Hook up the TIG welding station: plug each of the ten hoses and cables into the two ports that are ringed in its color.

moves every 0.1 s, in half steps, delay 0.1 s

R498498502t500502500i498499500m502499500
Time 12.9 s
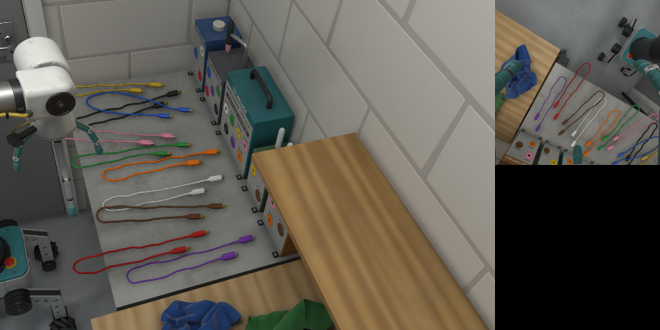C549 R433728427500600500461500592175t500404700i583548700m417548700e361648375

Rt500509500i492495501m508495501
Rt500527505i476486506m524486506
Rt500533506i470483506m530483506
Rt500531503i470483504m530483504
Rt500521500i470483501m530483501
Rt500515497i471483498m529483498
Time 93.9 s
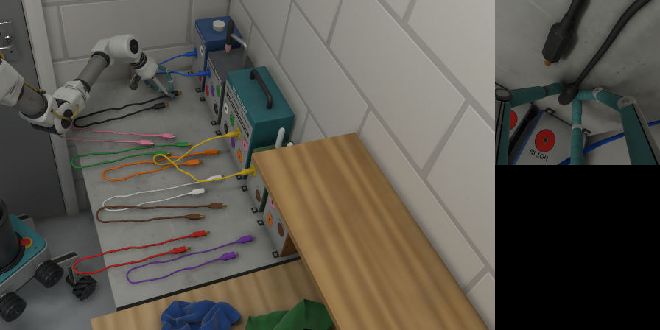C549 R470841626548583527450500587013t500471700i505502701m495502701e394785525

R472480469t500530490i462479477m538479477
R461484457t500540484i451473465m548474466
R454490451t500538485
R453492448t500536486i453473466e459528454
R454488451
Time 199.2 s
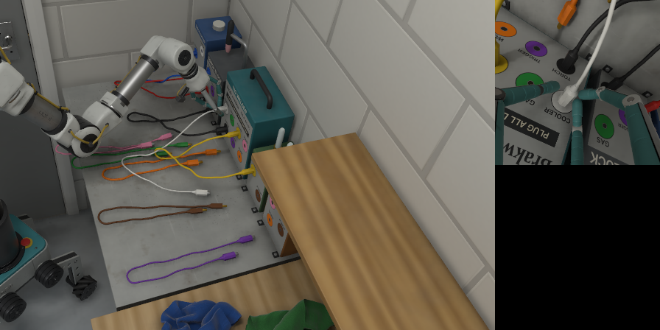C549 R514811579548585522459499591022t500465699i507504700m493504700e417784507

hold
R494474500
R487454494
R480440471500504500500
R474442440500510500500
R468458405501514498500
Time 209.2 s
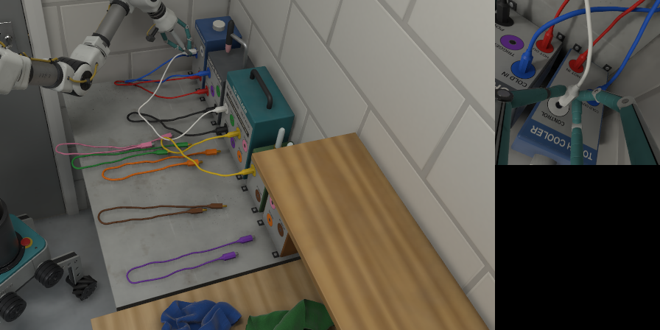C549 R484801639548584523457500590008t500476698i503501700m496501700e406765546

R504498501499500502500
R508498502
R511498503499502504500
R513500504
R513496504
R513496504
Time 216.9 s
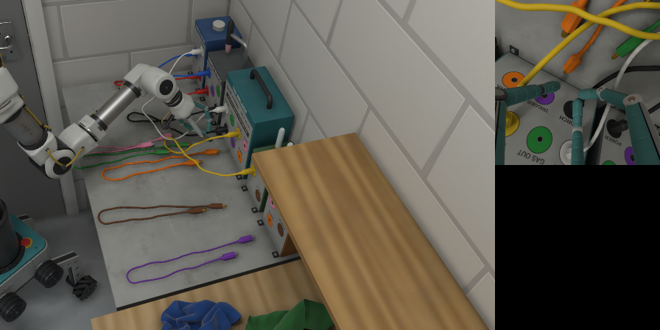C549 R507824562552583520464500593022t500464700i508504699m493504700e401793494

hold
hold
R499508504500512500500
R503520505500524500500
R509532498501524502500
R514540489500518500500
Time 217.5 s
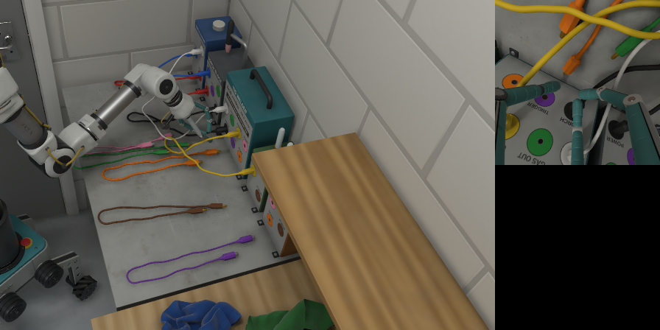C549 R507826562553583516470500595022t500464700i508504699m493504700e400793497

R511554484
R505566489
R500566494500502500500
R499556498
R496536499
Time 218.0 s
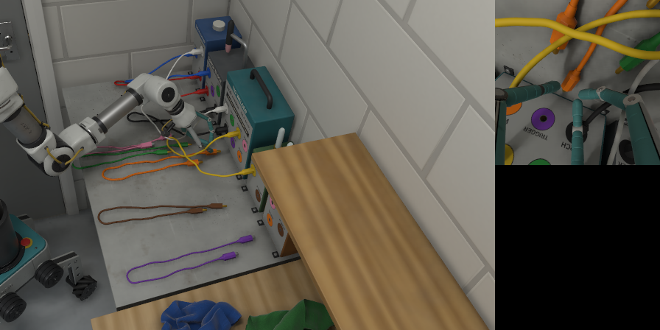C549 R509836560554583513476500597022t500465700i508504699m493504700e400793496

R496520499
hold
hold
hold
R498498499
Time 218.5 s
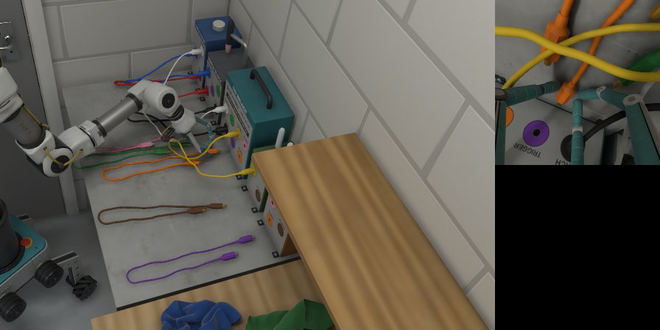C549 R509841560554583513476500597022t500465700i508504699m493504700e399794496

Rt500503500i498499500m503498500
R499498496t500505500i496498500m505497500
R500498494502500499500t500505500
R500498492t500506500i496498500m505497500
R500498492503498497500t500506500i495498500m506497499
Rt500501500
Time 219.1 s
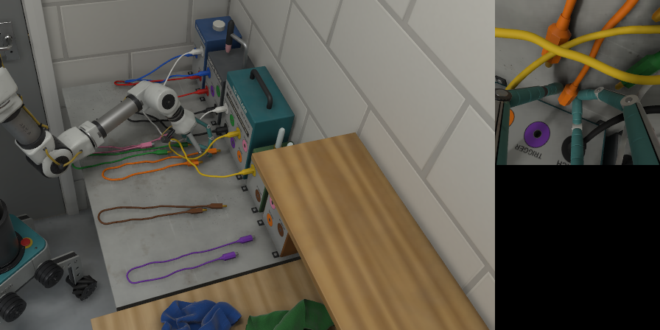C549 R509842560554583513476500597014t500470700i506503700m495502701e399794495

R499494496t500502499i497499499m505498498
R499476498t500517495i480489490m522488489
R499452498t500531490i464480478m538479477
R499418498t500540484i453474467m548472465
R499392498502500501500m547472466e518492518
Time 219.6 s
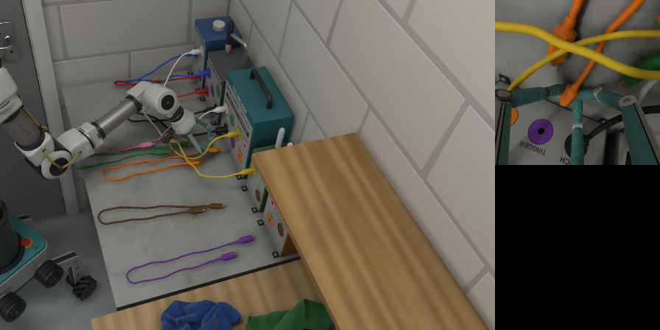C549 R510839559555583514475499597010t500474699i505502700m497502700e399794494

R498370499
R497360497504498501500
R502360488506496502500t500536486
R509368471510494503500
R523404444519490508500
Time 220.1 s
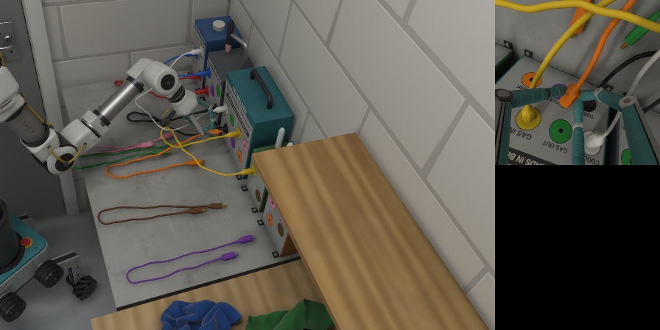C549 R510816558554582517475497597009t500476698i505503700m498503700e403792497

R536444421528484511500e534494458
R545488405533482510500e523500438
R548522404531482509500e512504431
R540560416524488505500e499508435
R533592433e487510446
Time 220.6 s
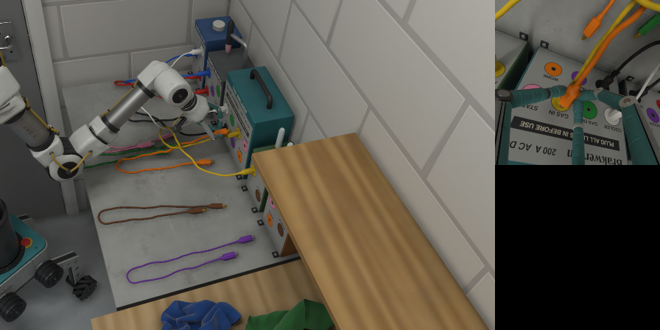C549 R516806546547581535466480592009t500476698i504503700m498503700e409791490

R525612453e480510461
R517610472e482506476
R508582502500500500500e490502497
R501550523e498500512
R498522529e504498516
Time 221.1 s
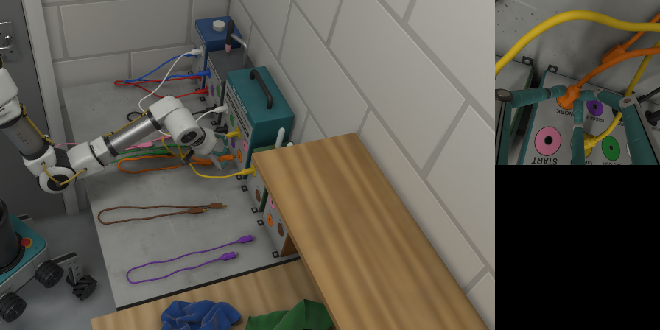C549 R522826538544580541464473589009t500476697i504503700m498503700e405793483

Re505498512
hold
hold
hold
R506496502501494498500
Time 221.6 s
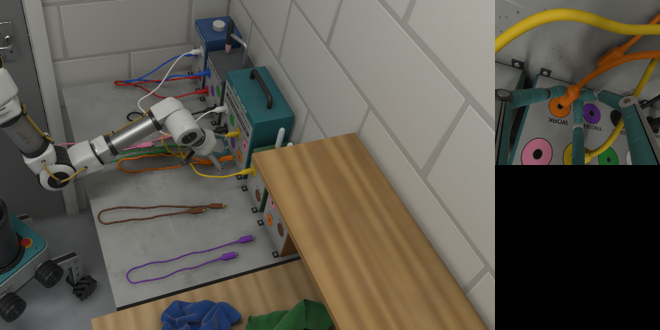C549 R522828541544580541464474590009t500476697i504503700m498503700e405793485

R514498502501492496500
R518498503501492496500
R517498505
R515496507
R511496505
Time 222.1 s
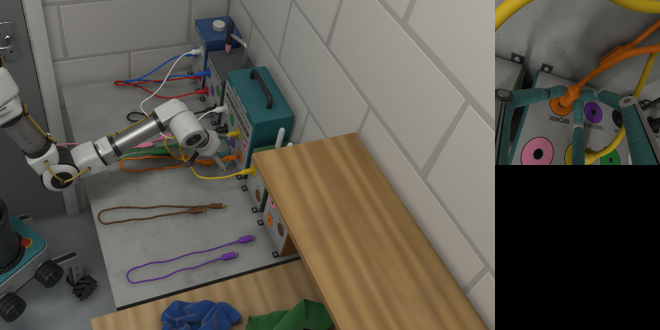C549 R525829542544579543461474588009t500476697i504503700m498503700e407792484

R507496504
hold
hold
hold
R508494502t500545480i445468456m555466454
R513494506t500547479i443466453m557465451
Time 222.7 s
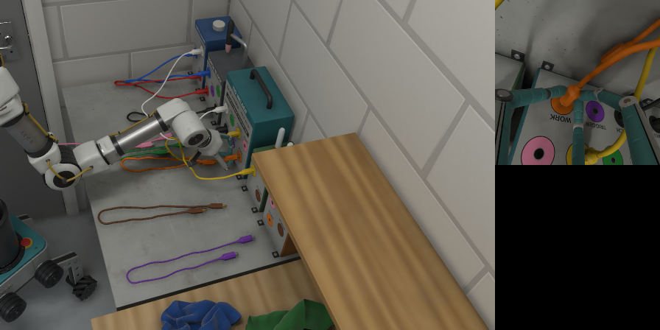C549 R526829542544579543461474588009t500477697i504503700m498503700e409792484

R520492508t500547478i442466452m558465450
R524492509
R522490511
R524488511t500545480
Ri441465451
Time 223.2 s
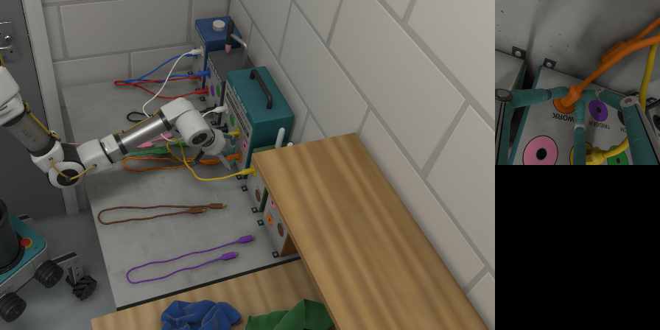C549 R528829543543580543461474588009t500479696i506504700m500505700e412790485

R520490510
Ri440465451
Rm555463451
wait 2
R505492506
R497492503
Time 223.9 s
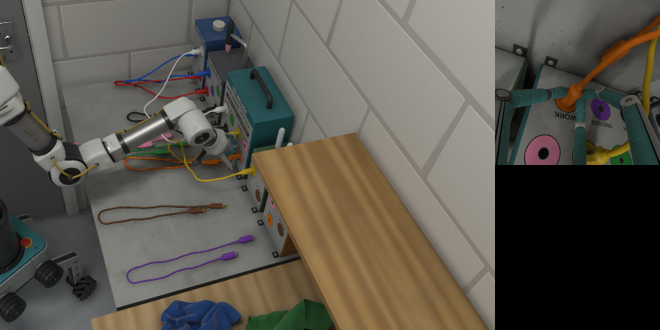C549 R530829543543580542461474588010t500479696i507504700m501505700e413790486

R491494502
R487494500
hold
hold
R491494502500498500500
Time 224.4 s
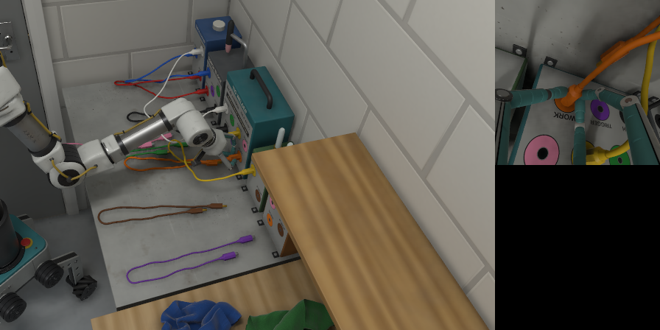C549 R529829543544579543461474588009t500479696i506504700m500505700e411791485

hold
hold
hold
Rt500485501i497498498m502495497
Rt500479500i502500499m493500499
Rt500479500
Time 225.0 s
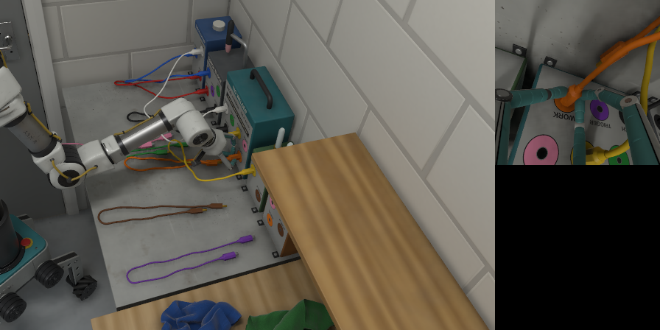C549 R529829543543579543460474588010t500477696i506503700m499504700e411791485

Rt500488501m496502500
Rt500503502
Rt500508501
Rt500509501
hold
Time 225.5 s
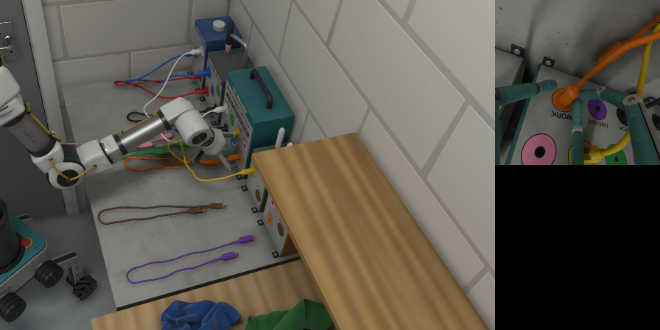C549 R528828543543579543460474588024t500461698i507504699m493504699e411791484

hold
Ri500500501
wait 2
R493478494
R483458488i500500499e498502499
R456446479498504499500
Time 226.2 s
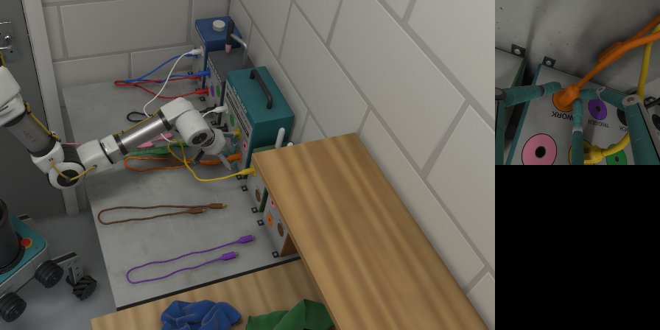C549 R528828543543579543460474588021t500466698i508505700m493504699e411791484

R428444470494506498500i499499499
R403444467490510497500t500498501
R393436468489512497500t500497501
R405416484488512498500t500497501e454514507
R424396502488512498500e488502528
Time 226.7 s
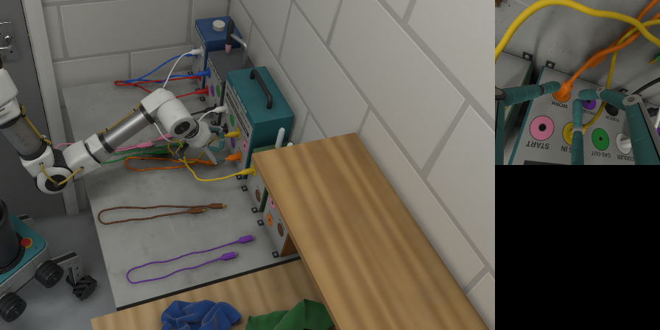C549 R515818538546580538464478590022t500464699i507504699m493504699e402794482

R451380523488512498500i501500500e525490549
R470376539488512498500e550480563
R478396566488512498500
R482430588488514498500
R482492593489514497500
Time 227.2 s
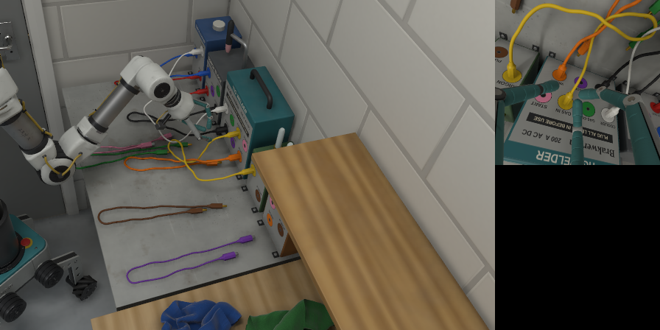C549 R506797541550582528471486595023t500463699i508504699m493504699e404793491

R484548581489514497500
R487594563489512497500
R489616549489510497500t500499500
R490624539490510497500
R492620533490510497500
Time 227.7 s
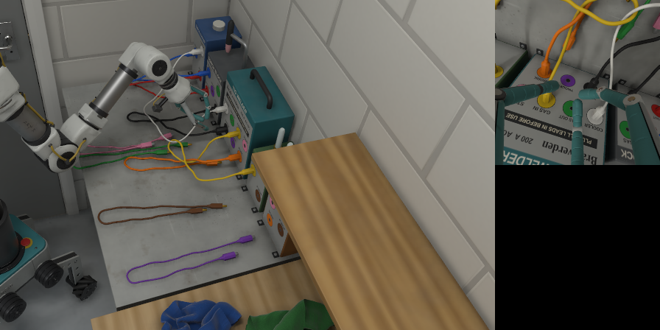C549 R504805556553583516480494598024t500463699i508504699m493504699e402792499

R492600527492508498500
R494576521494506498500
R494546513
hold
hold
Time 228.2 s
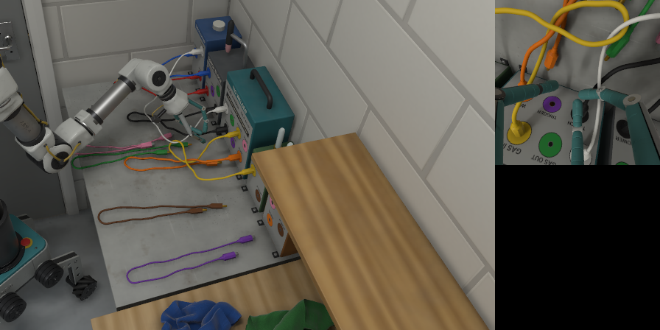C549 R503824560555583508485500599024t500462699i508504699m493504699e398794499

hold
hold
hold
hold
R489474497502502501500e495498509
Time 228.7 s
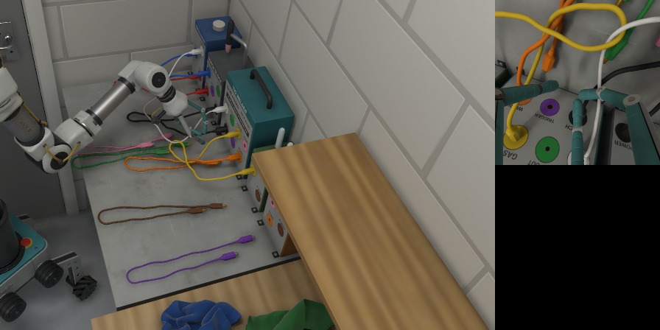C549 R503825561555583508485500599024t500462699i507504699m493504699e397794499

R477448493505504504500
R462414487508506507500
R449390481511508512500
R436378477512510514500
R420380474514512517500
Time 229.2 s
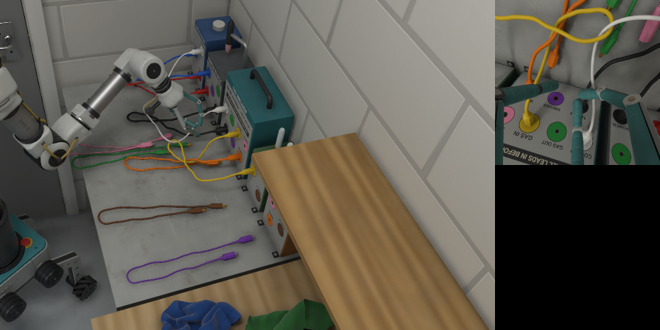C549 R497813559552585511489494599024t500462699i508504699m493504699e396793501

R400402466516512517500
R382428460516512517500
R369468456516512517500
R367504456515512519500
R377548459515512519500e378518474
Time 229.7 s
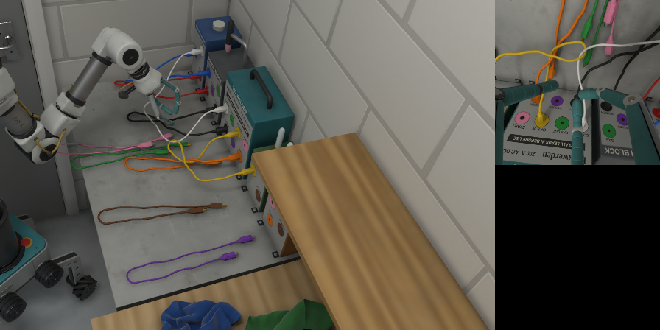C549 R476798552543589517498483598024t500462699i508504699m493504699e388794507

R394582464515512519500
R413608470514512517500
R430624475512512514500e399510413
R444630479512510514500e427510388
R451628481511510512500e447506384
